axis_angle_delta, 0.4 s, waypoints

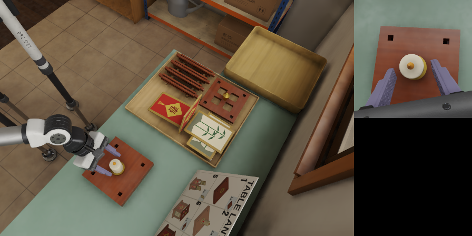R 793 165 91, 42 28 -86, 56 -83 1, 59. Base. Camera 1081 175 875, -33 31 -89, 62 78 4

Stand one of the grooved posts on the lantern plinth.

position: 2.4 1.1 2.9; rotation: 0.13 -0.92 -0.36 4.2; gripper: 5.0
